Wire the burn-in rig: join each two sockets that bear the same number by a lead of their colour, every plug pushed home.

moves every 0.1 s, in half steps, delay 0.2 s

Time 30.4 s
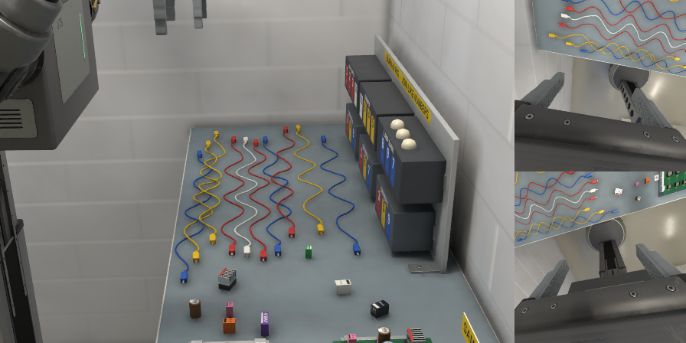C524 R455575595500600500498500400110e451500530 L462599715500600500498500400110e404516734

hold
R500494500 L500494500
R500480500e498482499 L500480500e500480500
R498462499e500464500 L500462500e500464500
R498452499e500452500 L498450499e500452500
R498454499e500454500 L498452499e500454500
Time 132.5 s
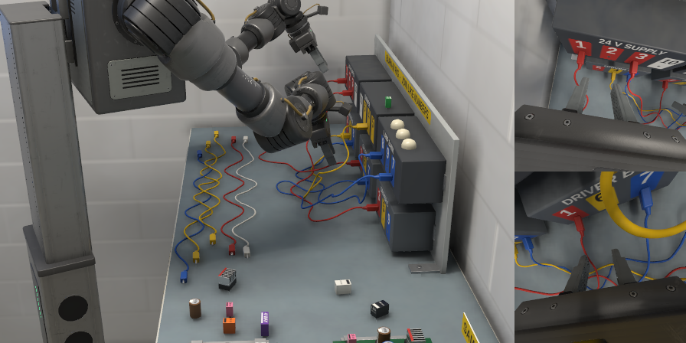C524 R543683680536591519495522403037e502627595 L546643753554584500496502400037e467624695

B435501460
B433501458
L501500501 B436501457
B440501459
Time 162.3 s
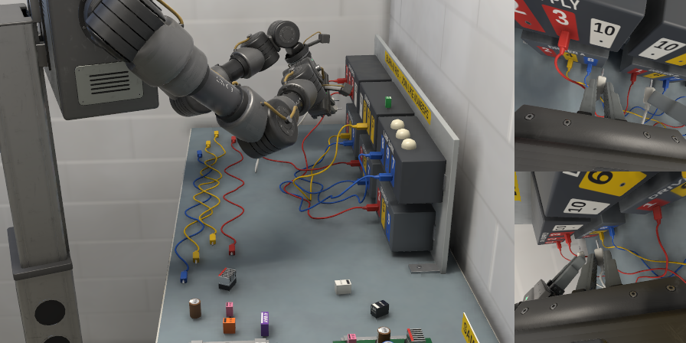C524 R546654701539560570502575434013e501625589 L546655722556583500501499400013e459636678

R501500502 L498502501
hold
R500500500 L498500501
hold
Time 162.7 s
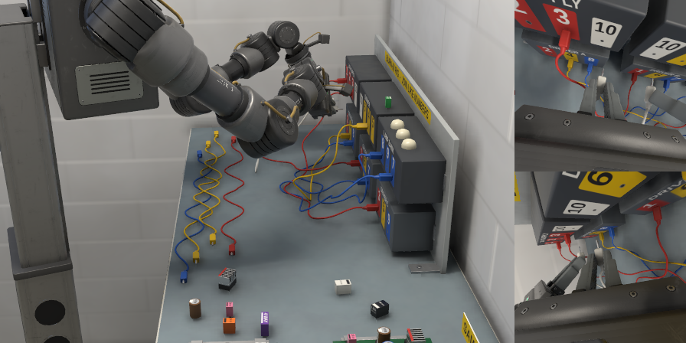C524 R546654701539560570502575434013e502625589 L546656723556583500501499400013e459636678

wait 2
R528506500501502502500 L528500508
R554512499 L553502516500498497500
R560512500 L555502516
R543508501 L542504509
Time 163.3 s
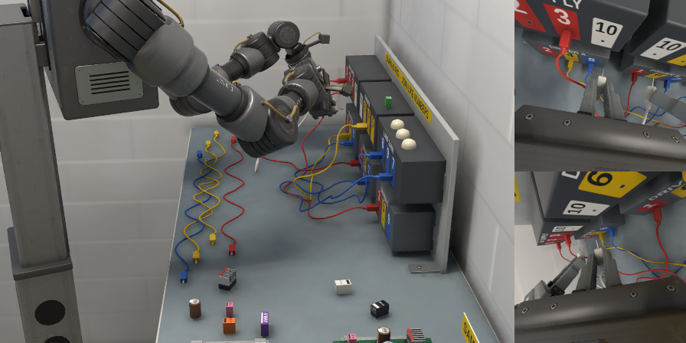C524 R550655701540560570501576434013e503623591 L549655724556583500501499400013e460633682

R528500500 L528498503
R519498497 L520496499
R517498499 L517496499
R522498498 L518500500
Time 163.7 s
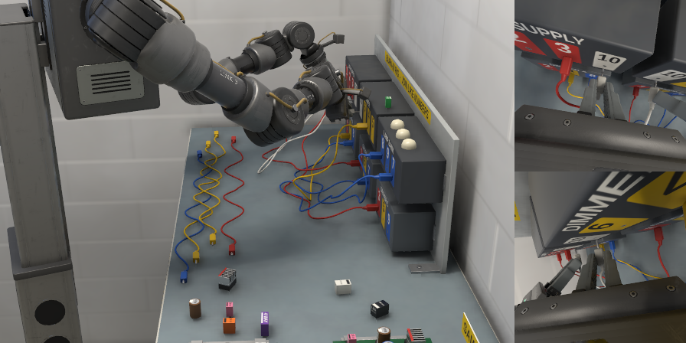C524 R558657701539560570501575434013e505619593 L557656726556583500502499400013e463630686

R523500499
L511502501
hold
hold
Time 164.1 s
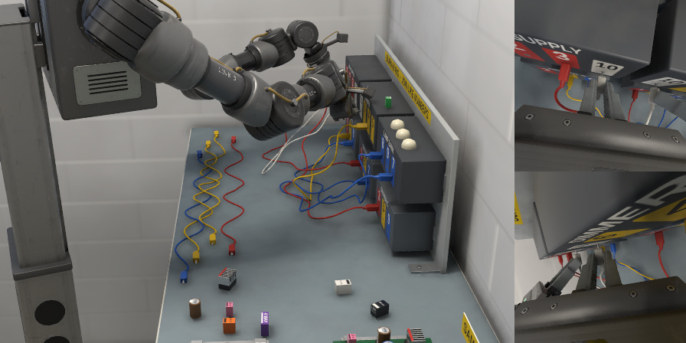C524 R560656701539560570501576435013e505618594 L559656726556583500502499400013e464629687

R523502499 L523502502
R538502499 L538502502
R543502501 L541502502
R538502502 L535502502
